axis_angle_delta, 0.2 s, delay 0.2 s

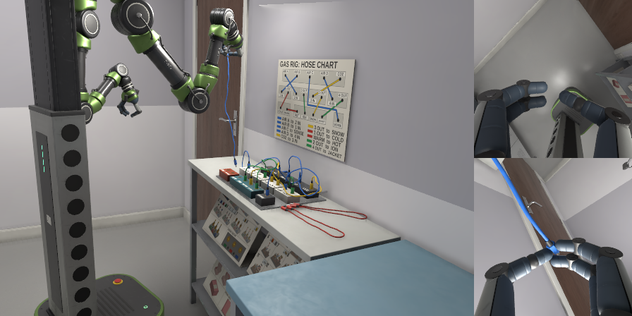R 593 -161 1386, 46 75 -47, -67 64 37, 0, tips 0 -9 130, 12 12 132, -12 3 129. L 358 340 1058, 11 33 -94, 48 -84 -24, 16, tips 0 17 130, 12 -16 131, -12 -16 130. Base. Camera -594 -1443 1334, 68 69 -24, 72 -70 3

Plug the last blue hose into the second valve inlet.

right position: 1.7 7.2 2.9; rotation: 0.47 -0.19 0.86 2.1; gripper: 0.0; thumb: 0.0 0.5 -0.3; index: 0.0 -0.9 -0.4; middle: 0.0 -0.1 0.0
left position: 0.0 0.0 0.0; gripper: 1.6; thumb: 0.0 0.0 0.0; index: 0.0 0.1 0.0; middle: 0.0 0.1 0.0
